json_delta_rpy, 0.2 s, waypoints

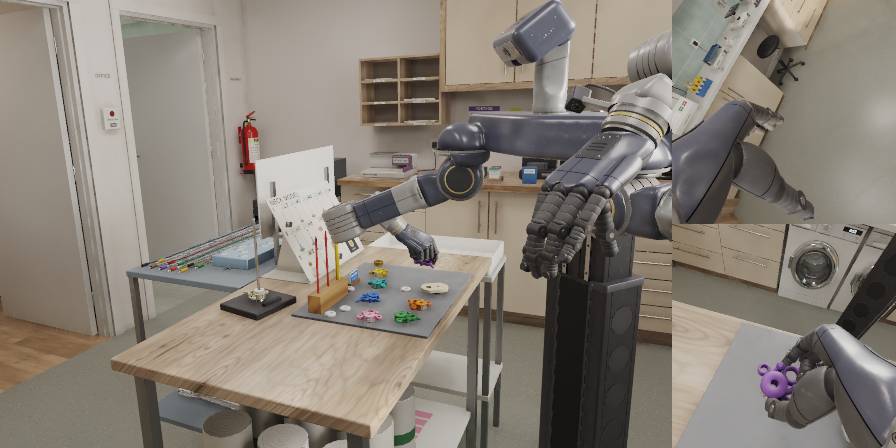R -44 -555 71, -35 -24 -91, -56 83 -1, 25, tips 15 18 124, 15 73 125, 6 44 68, -10 40 60, -21 39 55. L 362 378 386, 0 0 -100, -100 0 0, 96, tips 15 12 123, 21 -106 124, 4 -106 125, -13 -107 122, -28 -104 102. Base. Camera 831 805 565, -38 -90 -23, -92 40 -4

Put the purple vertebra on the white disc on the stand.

{"right": {"position": {"x": 35.3, "y": -4.8, "z": 39.7}, "rotation": {"roll": 0.3, "pitch": 0.2, "yaw": 14.7}, "grip": 0.11, "thumb": {"thumb_x": 0.4, "thumb_y": 11.6, "thumb_z": -1.9}, "index": {"index_x": 1.2, "index_y": -10.7, "index_z": -1.9}, "middle": {"middle_x": 0.0, "middle_y": 0.0, "middle_z": -2.6}, "ring": {"ring_x": 0.0, "ring_y": 0.5, "ring_z": -2.7}, "little": {"little_x": 0.0, "little_y": 0.0, "little_z": -1.4}}, "left": {"position": {"x": 0.8, "y": 0.5, "z": -0.3}, "rotation": {"roll": -0.1, "pitch": 0.0, "yaw": 0.0}}, "base": {"forward": -0.2, "left": 0.1, "turn_left": 0.0}}
